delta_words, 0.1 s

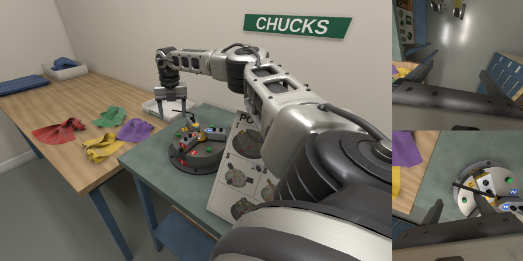R -89 353 598, 1 100 0, 99 -1 14, 72. L -366 51 -45, 0 100 0, -61 0 -80, 110. Base. Head -53 36. Camera 1359, 0 58 81, 100 0 0

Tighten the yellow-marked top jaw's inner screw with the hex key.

R right 22 away 26 ccw 5 L right 0 B500500500 E500500
